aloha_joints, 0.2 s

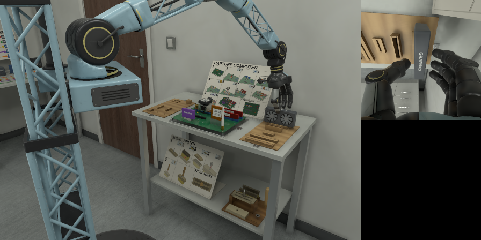R joints -10 65 -4 67 -10 42 -12, 933 66 105, 14 -16 -98, 88 47 5, 48, tips 0 -37 175, 30 34 178, 0 34 178, -30 34 178. Torso joints 647. Base. Camera -48 -911 570, 37 85 -38, 91 -41 -2
[-0.169, 1.138, -0.070, 1.166, -0.173, 0.732, -0.214, 0.31, 0.000, -0.037, 0.175, 0.030, 0.034, 0.178, 0.000, 0.034, 0.178, -0.030, 0.034, 0.178, 0.647, 0.000, 0.000, 0.000]

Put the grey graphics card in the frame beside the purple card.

[-0.170, 1.163, -0.072, 1.155, -0.173, 0.716, -0.210, 0.31, 0.000, -0.036, 0.175, 0.030, 0.034, 0.178, 0.000, 0.034, 0.178, -0.030, 0.034, 0.178, 0.647, 0.000, 0.000, 0.000]
